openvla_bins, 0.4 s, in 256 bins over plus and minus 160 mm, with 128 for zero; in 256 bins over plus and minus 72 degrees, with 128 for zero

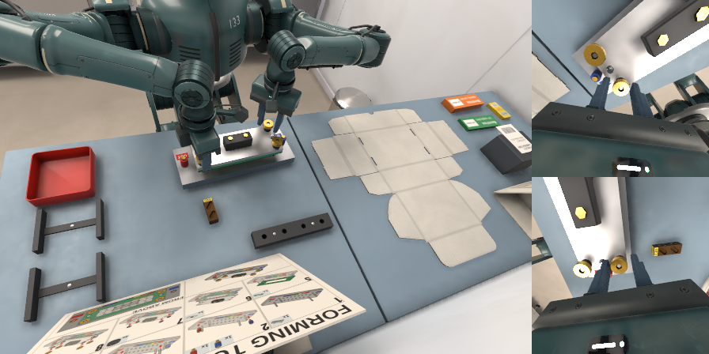R -147 -44 614, -14 53 84, 46 78 -42, 36. L 8 -143 705, -16 54 83, -89 -43 11, 37. Base. Camera 1440, 16 -54 -83

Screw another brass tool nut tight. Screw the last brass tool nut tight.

128 127 126 128 128 128 85 129 125 123 128 127 126 92 128 128 128
